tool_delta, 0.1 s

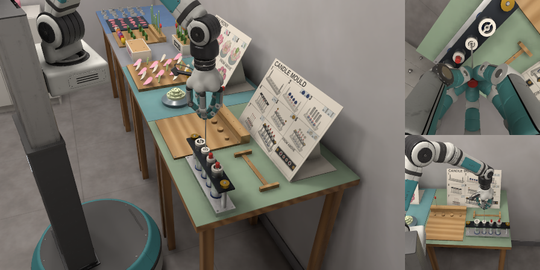R 7 543 914, 1 100 1, 99 -2 16, 8, tips 0 -11 147, 11 -3 147, 7 10 147, -7 10 147, -11 -4 146. Camera 799, 0 56 83, 100 0 0

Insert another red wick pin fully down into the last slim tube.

R500500506500500500492t500510494i488504493m492488491r509488491l512505492
